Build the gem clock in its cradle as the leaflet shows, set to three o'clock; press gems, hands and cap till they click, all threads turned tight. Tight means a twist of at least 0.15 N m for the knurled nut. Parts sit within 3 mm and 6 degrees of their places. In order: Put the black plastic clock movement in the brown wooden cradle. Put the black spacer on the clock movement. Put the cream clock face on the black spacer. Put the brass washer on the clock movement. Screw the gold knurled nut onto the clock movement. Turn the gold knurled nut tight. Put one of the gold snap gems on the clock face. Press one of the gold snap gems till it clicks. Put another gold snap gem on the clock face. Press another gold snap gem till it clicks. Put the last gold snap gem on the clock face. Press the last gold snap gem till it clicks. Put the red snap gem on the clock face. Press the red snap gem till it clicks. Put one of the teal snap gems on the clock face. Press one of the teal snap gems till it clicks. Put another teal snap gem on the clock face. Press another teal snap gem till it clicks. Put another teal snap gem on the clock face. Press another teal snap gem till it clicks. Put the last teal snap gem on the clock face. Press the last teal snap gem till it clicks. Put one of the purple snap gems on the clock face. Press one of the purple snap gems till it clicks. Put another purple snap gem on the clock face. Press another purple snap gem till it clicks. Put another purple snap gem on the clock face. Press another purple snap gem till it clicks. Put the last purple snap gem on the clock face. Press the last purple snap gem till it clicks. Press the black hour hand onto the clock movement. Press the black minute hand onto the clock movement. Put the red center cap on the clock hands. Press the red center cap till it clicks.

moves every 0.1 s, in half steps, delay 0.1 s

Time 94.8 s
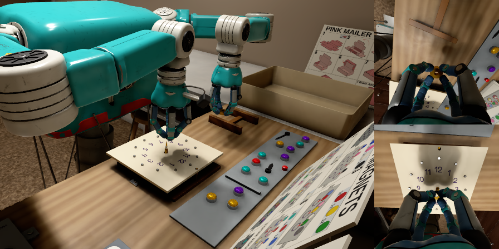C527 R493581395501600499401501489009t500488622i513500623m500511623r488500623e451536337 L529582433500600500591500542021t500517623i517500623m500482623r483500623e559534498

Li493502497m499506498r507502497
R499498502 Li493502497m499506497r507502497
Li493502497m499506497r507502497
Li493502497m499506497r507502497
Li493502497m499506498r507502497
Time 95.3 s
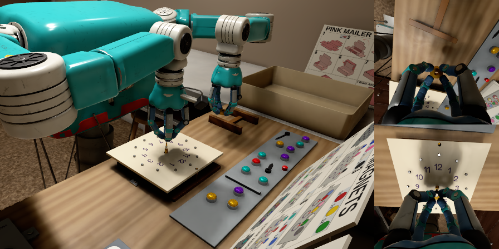C527 R492582395501600500401501488009t500488622i513500623m500511623r488500623e450537336 L529582433500600500591500542021t500517623i517500623m500482623r483500623e559534498

Li493502497m499506498r507502497
Li493502497m499506498r507502497
Li493502497m499506498r507502497
Li493502497m499506498r507502497
Li493502497m499506498r507502497
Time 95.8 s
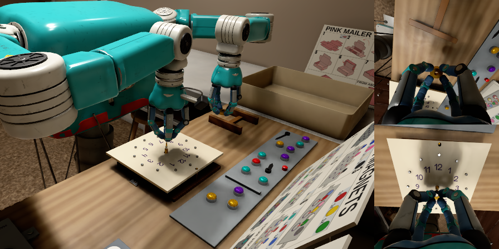C527 R492582395501600500401501488009t500488622i513500623m500511623r488500623e450537336 L529582433500600500591500542021t500517623i517500623m500482623r483500623e559534498

R496500502499500502500 Li493502497m499506497r507502497
R494504501 Li493502497m499506497r507502497
R494506501 Li493502497m499506497r507502497
R496508499 Lt500496499i493502497m499506498r507502497
R497508501 Li493502497m499506498r507502497
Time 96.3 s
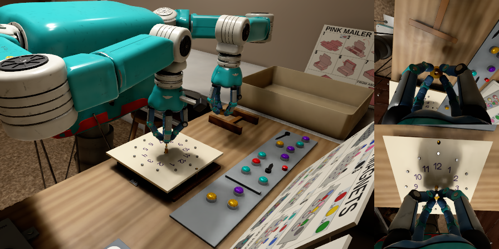C527 R492583395500600500401500488009t500488622i513500623m500511623r488500623e451537336 L529582433500600500591500542021t500517623i517500623m500482623r483500623e559534498

R499508502 Li493502497m499506498r507502497
R499508502 Lt500496498i493502497m499506498r507502497
R499508502 Li493502497m499506498r507502497
R499508502 Li493502497m499506498r507502497
R497508501 Li493502497m499506497r507502497
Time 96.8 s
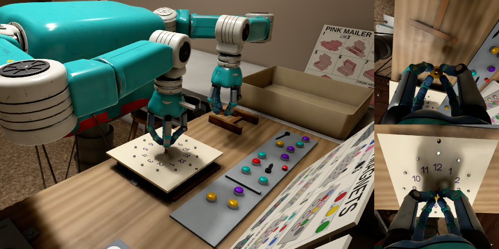C527 R492586395500600500401500488009t500488622i513500623m500511623r488500623e450539336 L529582433500600500591500542021t500517623i517500623m500482623r483500623e559534498

R498508499 Li493502497m499506497r507502497
R498508499 Li493502497m499506497r507502497
R499508502 Li493502497m499506498r507502497
R499508502 Li493502497m499505498r507502497
R499498502 Li493502497m499505498r507502497
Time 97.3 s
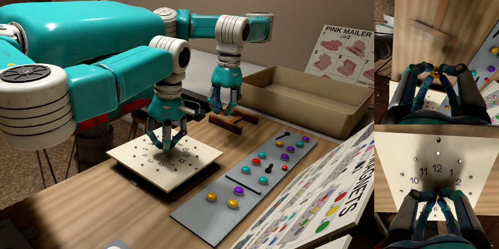C527 R492589395500600500401500488009t500488622i513500623m500511623r489500623e450541336 L529582433500600500591500542021t500517623i517500623m500482623r483500623e559534498

Li493502497m499506498r507502497
Li493502497m499506498r507502497
Li493502497m499506498r507502497
Li493502497m499506498r507502497
Li493502497m499506497r507502497
Li493502497m499506497r507502497
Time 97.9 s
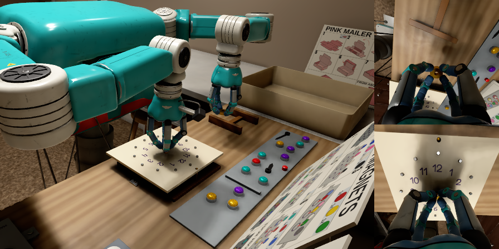C527 R492589395500600500401500488009t500488622i513500623m500511623r489500623e450541336 L529582433500600500591500542021t500517623i517500623m500482623r483500623e559534498

R500498500 Li493502497m499506497r507502497
R503498499 Li493502497m499505498r507502497
R502498501 Li493502497m499505498r507502497
R501498503 Li493502497m499505498r507502497
R498498503 Li493502497m499505498r507502497
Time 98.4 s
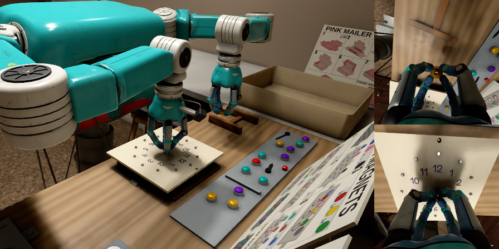C527 R492589395500600500401500488009t500488622i513500623m500511623r489500623e450541336 L529582433500600500591500542021t500517623i517500623m500482623r483500623e559534498

Li493502497m499506498r507502497
R496496502 Li493502497m499506498r507502497
R494496501 Li493502497m499506498r507502497
Li493502497m499506498r507502497
R497498498 Li493502497m499506498r507502497
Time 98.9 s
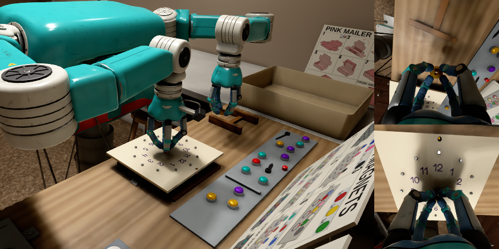C527 R492589395500600500401500488009t500488622i513500623m500511623r489500623e450541336 L529582433500600500591500542021t500517623i517500623m500482623r483500623e559534498

Li493502497m499506498r507502497
R499498497 Li493502497m499506498r507502497
R501498498 Li493502497m499506498r507502497
Li493502497m499506497r507502497
R502498501 Li493502497m499506497r507502497
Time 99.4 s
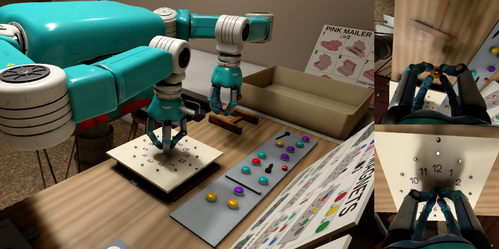C527 R492589395500600500401500488009t500488622i512500623m500510623r488500623e450541336 L529582433500600500591500542021t500517623i517500623m500482623r483500623e559534498

Li493502497m499506497r507502497
R501498503 Li493502497m499505498r507502497
Li493502497m499505498r507502497
Li493502497m499505498r507502497
Li493502497m499505498r507502497
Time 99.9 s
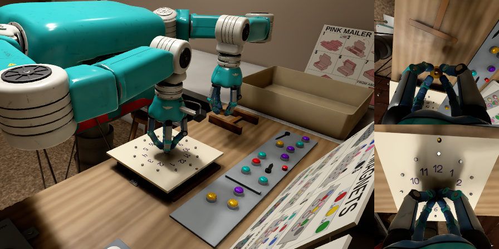C527 R492589395500600500401500488009t500488622i512500623m500510623r488500623e450541336 L529582433500600500591500542021t500517623i517500623m500482623r483500623e559534498

Li493502497m499505498r507502497
R499500502 Li493502497m499505498r506502497
R497504501 Li493502497m499505498r506502497
R497508501 Li493502497m499505498r506502497
R497508501 Li493502497m499505498r507502497
R499508502 Li493502497m499505498r507502497
R499506502 Li493502497m499505498r507502498
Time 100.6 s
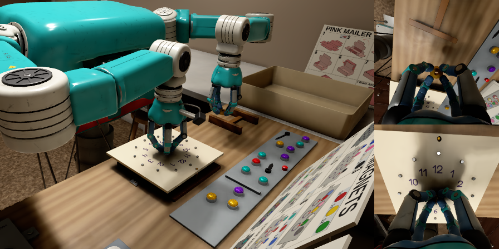C527 R492591395500600500401500488009t500488622i512500623m500510623r488500623e450542336 L529582433500600500591500542021t500517623i517500623m500482623r483500623e559534498

R499504502 Lt500495498i493502497m499505498r507502498
R499498502 Li493502497m499505498r507502497
Li493502497m499505498r507502497
Lt500496498i493502497m499506498r507502497
R498498499 Li493502497m499506498r506502497
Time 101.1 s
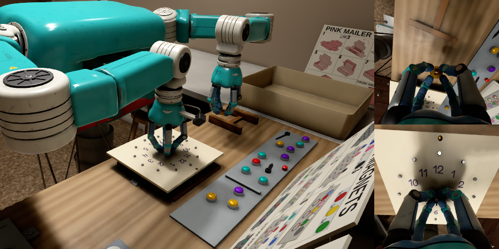C527 R492591395500600500401500488009t500488622i513500623m500511623r488500623e450542336 L529582433500600500591500542021t500516623i517500623m500482623r483500623e559534498

Li493502497m499506498r506502497
Li493502497m499506498r506502497
Rt500502499i496500498m500496498r504500498 Li493502497m499506498r507502497
Rt500498500i500500499m500501499r499500499 Li493502497m499506498r507502497
Rt500492501i506500500m500508500r493500500 Li493502497m499506497r507502497
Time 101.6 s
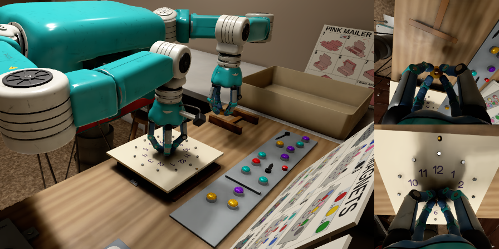C527 R492591395500600500401500488009t500488622i513500623m500511623r488500623e450542336 L529582433500600500591500542021t500516623i517500623m500482623r483500623e559534498

Rt500490501i509500500m500512500r490500500 Li493502497m499506497r507502497
Rt500491501i509500501m500511501r490500501 Li493502497m499506497r507502497
Li493502497m499505498r507502497
Rt500496500r497500500 Li493502497m499505498r506502497
Rt500497500 Li493502497m499505498r506502497
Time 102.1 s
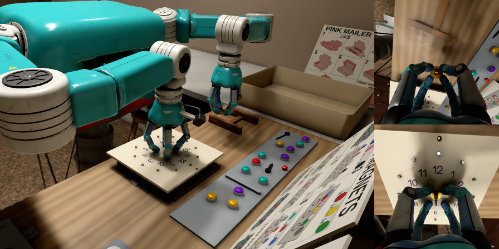C527 R492591395500600500401500488030t500478623i521500623m500522623r479500623e450542336 L529582433500600500591500542021t500516623i517500623m500482623r483500623e559534498

R499492502 Li493502497m499506498r506502498
R499480502t500501500 Li493502497m499506498r507502498
R499462497 L497496501i493502497m499506498r507502498
R501446488 L494494498i493502497m499506498r507502497
R506446470 L488490489i493502497m499506498r507502497
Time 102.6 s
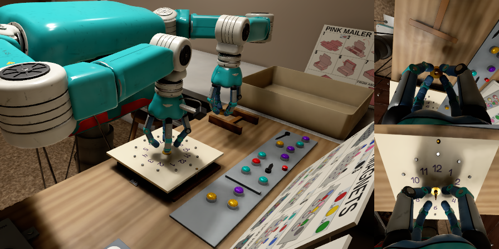C527 R492586394500600500401500488031t500477623i522500623m500522623r478500623e450540336 L529582432500600500591500542021t500516623i517500623m500482623r482500623e559534498

R513460443 L472490473i493502497m499506498r507502497
R518478418 L453492455i493502497m499506498r506502497
R521490400 L437494437i493502497m499506497r506502497
R522496394 L428496428i493502497m499506497r506502497
R524498392 L425498426i493502497m499506497r507502497
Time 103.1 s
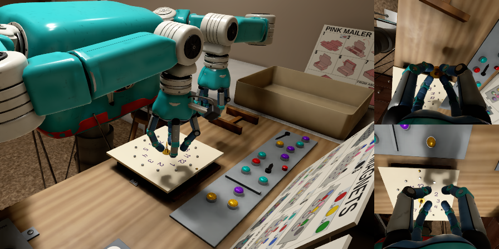C527 R497579374500600500401500488031t500478623i522500623m500522623r478500623e442536330 L517581421500600500591500542021t500516623i517500623m500482623r483500623e557534484

R522500394 L425498426i493502497m499505498r507502497
R522498398501500498500 L425498426i493502497m499505498r507502497
R518498410 L430500429i493502497m499505498r507502497
R512498438 L438504438i493502497m499506498r506502497
R508498464 L450508453i493502497m499506498r506502497
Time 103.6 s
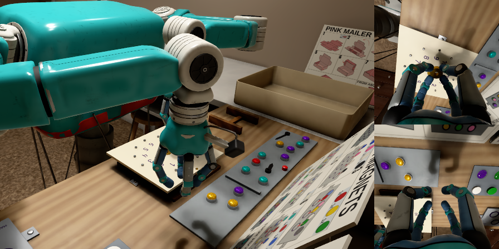C527 R502579347500600501401500488031t500478623i522500623m500522623r478500623e434536325 L498581401501600500591499542021t500516623i517500623m500482623r483500623e544533459

R503500485 L471512472i493502497m499506498r506502498
L486510488i493502497m499506498r507502498
L495504497i493502497m499506498r507502498
L497498501i494502497m499506498r507502497
Li494502497m499506498r507502497
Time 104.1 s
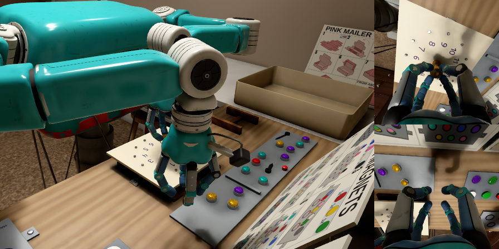C527 R503580344500600501401500488031t500478623i522500623m500522623r478500623e434536325 L492584395501600500591500542021t500516623i517500623m500482623r482500623e537534451

Li494502497m499506497r507502497
Li493502497m499506497r506502497
Li493502497m499506497r506502497
Li493502497m499505498r506502497
Li494502497m499505498r507502497
Li494502497m499505498r507502497
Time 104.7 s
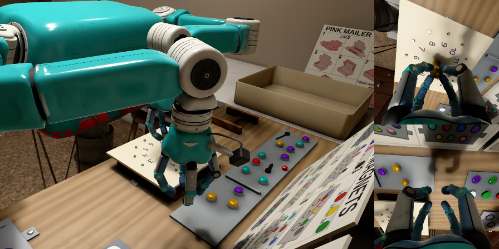C527 R503579344500600501401500488031t500478623i522500623m500522623r478500623e434536325 L492584395500600500591500542021t500516623i517500623m500482623r483500623e537534451

Li494502497m499506498r507502497
L498498499i494502497m499506498r507502497
L498502499i494502498m499506498r507502497
L498506499i494502498m499506498r507502497
L498506499i494502498m499506498r507502497
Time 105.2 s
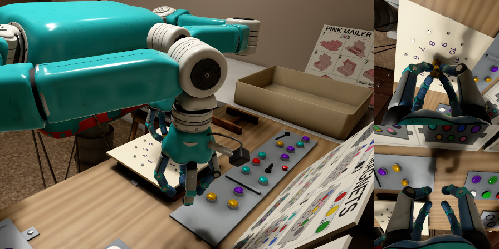C527 R503579344500600501401500488031t500478623i522500623m500522623r478500623e434536325 L492584395500600500591500542021t500516623i517500622m500482623r483500623e537534451

L498506499499500502500i493502498m499506498r507502498
L497508501i493502497m499506497r507502497
L499508502i493502497m499506497r507502497
L499508502i493502497m499506497r507502497
L499508502i494502497m499506498r506502498
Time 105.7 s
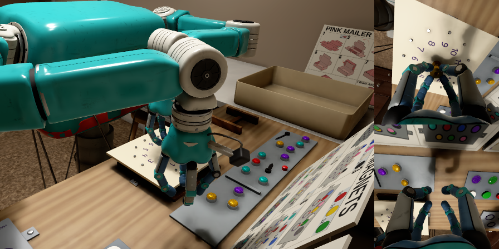C527 R503579344500600501401500488031t500478623i522500623m500522623r478500623e434536325 L492587395500600500591500542021t500516623i517500623m500482623r483500623e537536451

L499508502i494502497m499506498r506502498
L497506501i494502497m499506498r506502497
L497506501i494502498m499506498r507502497
L499506502i494502498m499506498r507502497
L499508502i494502498m499506498r507502497
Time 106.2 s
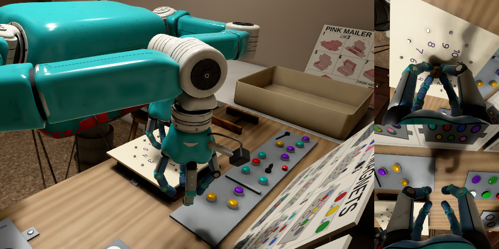C527 R503579344500600501401500488031t500478623i522500623m500522623r478500623e434536325 L492590395500600499591500542021t500516623i517500623m500482623r483500623e537537451

L499508502i493502497m499506497r507502497
L499496502t500497499i494502498m499506498r506502498
Li494502498m499506498r506502498
Lt500496499i494502498m499506498r506502498
Lt500495498i494502497m499506498r507502497
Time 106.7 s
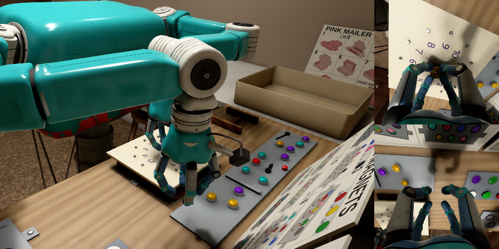C527 R503580344500600501401500488031t500478623i522500623m500522623r478500623e434536325 L492590395500600500591500542021t500517623i517500623m500482623r482500623e537538451

Li494502497m499506498r507502497
Lt500496498i494502497m499506497r507502496
Li494502497m499506497r507502497
L500498500i494502498m499506498r506502498
Li494502498m499506498r506502498
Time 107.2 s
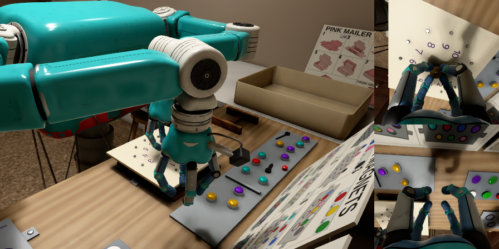C527 R503579344500600501401500488031t500478623i522500623m500522623r478500623e434536325 L492590395500600500591500542021t500516623i517500623m500482623r483500623e537538451

Li494502498m499506498r507502497
L499498502i493502497m499506497r507502497
L498498503i493502497m499506497r507502497
Li493502497m499506497r507502497
Li493502497m499506498r506502497
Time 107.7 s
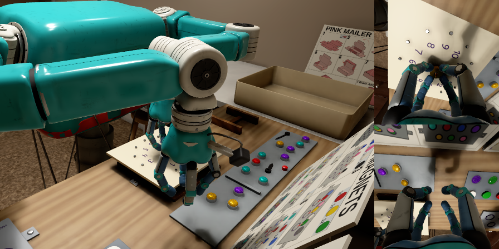C527 R503579344500600501401500488031t500478623i522500623m500522623r478500623e434536325 L492591395500600500591500542021t500516623i517500623m500482623r483500623e537538452

L497498501i493502497m499506498r506502497
L496498499i493502497m499506498r506502497
L497496498i493502497m499506497r507502497
Li493502498m499506498r507502498
L498496499i493502498m499506498r507502498
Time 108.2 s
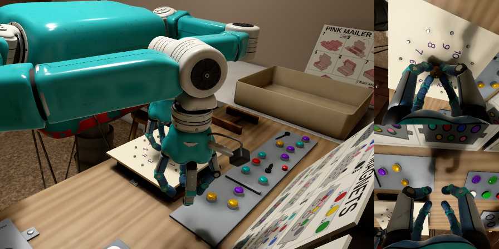C527 R503579344500600501401500488031t500478623i522500623m500522623r478500623e434536325 L492591395500600500591500542021t500517623i517500623m500482623r483500623e537538451

L500498500i493502497m499505498r506502497
L500498500i493502497m499505498r506502497
L502498501i493502496m499506497r506502497
Li493502497m499506498r506502498
Lt500495498i493502497m499506498r506502498
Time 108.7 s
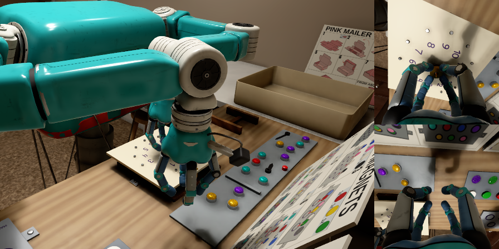C527 R503579344500600501401500488031t500478623i522500623m500522623r478500623e434536325 L492591395500600500591500542021t500517623i517500623m500482623r483500623e537538451

Li493502497m499506498r506502497
Li493502497m499506497r507502497
Lt500496498i493502497m499506497r507502497
Li493502497m499506497r506502497
L499500502503500499500i493502497m499506497r506502497
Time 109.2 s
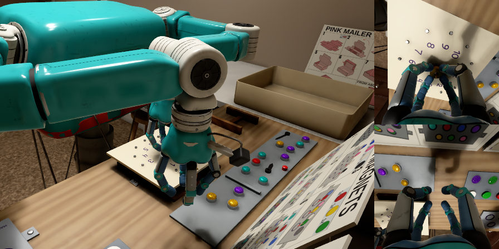C527 R503579344500600501401500488031t500478623i522500623m500522623r478500623e434536325 L492591395500600500591500542021t500516623i517500623m500482623r483500623e537538451

L499504502i493502497m499506498r506502497
L499508502i493502497m499506498r506502498
L499506502i493502497m499506498r506502498
L499496502i493502497m499506498r506502498
Lt500497499i494502497m499506498r506502498
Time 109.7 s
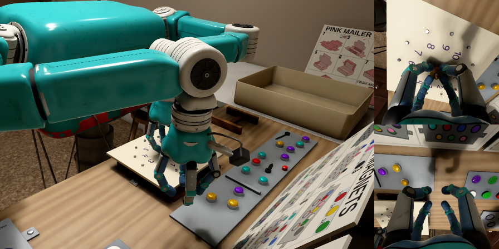C527 R503579344500600501401500488031t500478623i522500623m500522623r478500623e434536325 L492592395500600501591500542021t500516622i517500623m500482623r483500623e537538451

Lt500496499i494502498m499506498r507502498
Lt500496498i493502497m499506497r507502497
Lt500495498i493502497m499506498r507502497
Li493502497m499506498r506502497
L499498502500510500500i491502496m499508497r508502496
L499498502500544500500t500494497i490503496m499509496r509502496
L499498502500576500500i490503496m499510496r510502496
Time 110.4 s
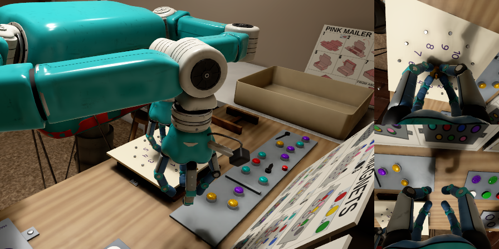C527 R503579344500600501401500488031t500478623i522500623m500522623r478500623e434536325 L492592395500600501594500535021t500516623i517500623m500482623r483500623e537538451

L499498502500592500500i490503496m499509496r510502496
L499498502500596500500i490503495m499509496r510502496
L499498502500596500500i490503495m499509496r510502496
L499498502500594500500i490503495m499509496r510503496
L497498501500594500500i491503496m499509496r510503496
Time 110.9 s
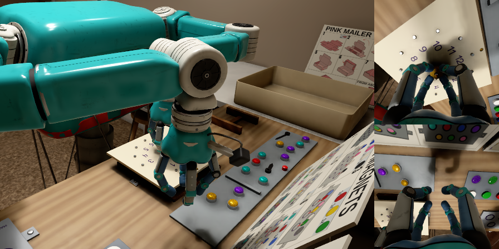C527 R503579344500600501401500488031t500478623i522500623m500522623r478500623e434536325 L492592395500600500583500444020t500516622i516500623m500483623r483500623e537538451

L497498501500594500500i491503496m499509496r510503496
L499496502500594500500i491503496m499509497r510503496
L499496502500596500500i490503496m499509497r509503496
L499498502500596500500t500493497i490503495m499509496r510503495
L499498502501596498500i490503496m499509496r510503496
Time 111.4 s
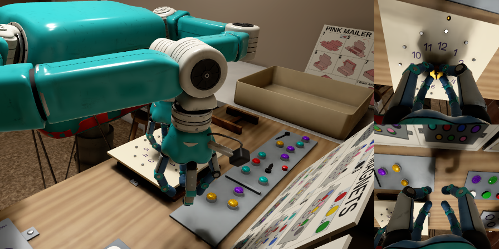C527 R503579344500600501401500488031t500478623i522500623m500522623r478500623e434536325 L492592395500600500509500400020t500516622i516500623m500483623r483500623e537538451

L499498502501596498500i490503496m499509496r510503496
L499496502502594501500t500494497i490503495m499508496r509503496
L500496500502594501500i490503495m499508496r510503495
L500498500500594500500i490503495m499508496r509503495
L499498502500594500500i491503496m499508497r509503496
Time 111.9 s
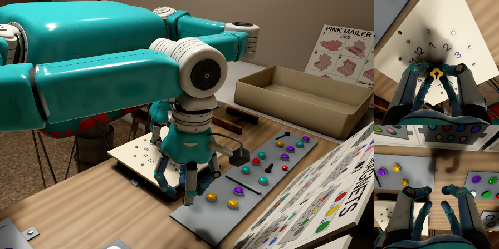C527 R503579344500600501401500488031t500478623i522500623m500522623r478500623e434536325 L492592395500600501428501431020t500516622i516500623m500483623r483500623e537537451

L499496502500594500500i491503496m499508497r509503496
L500496500500596500500i491503495m499508496r510503496
L500496500500594500500t500493497i491503495m499508496r510503496
L500496500502594501500i491503496m499508497r510503496
L499498502502594501500t500494498i491503496m499508497r510503496
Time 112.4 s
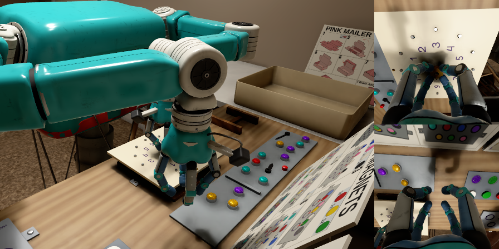C527 R503579344500600501401500488031t500478623i522500623m500522623r478500623e434536325 L492592395500600500400500503020t500516622i516500622m500483623r483500623e537537451

L499498502500594500500i491503496m499508497r510503496
L500496500500596500500t500493497i491503496m499508497r510503496
L500496500500596500500i491503496m499508497r510503496
L499498502500594500500i490503496m499508497r510503496
L499498502500594500500i490503496m499508497r510503496
